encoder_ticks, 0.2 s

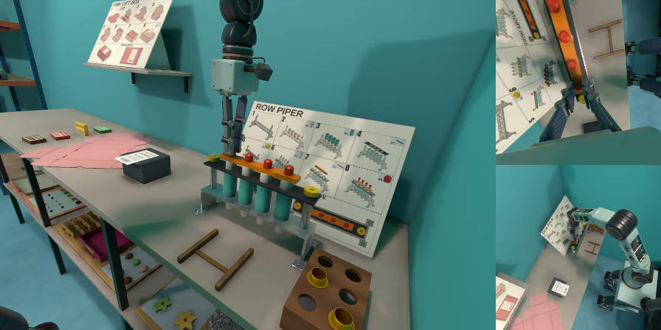R joints 1 30 -24 101 15 52 60, 498 -158 1003, 1 0 -100, -100 2 -1, 17. Torso joints 399. Base. Camera 89 -453 1165, 79 48 -39, 54 -83 8
2056,2388,1780,3195,2218,2641,2736,17,399,0,0,2048

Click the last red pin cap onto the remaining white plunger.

2059,2398,1784,3198,2222,2631,2733,0,399,0,0,2048
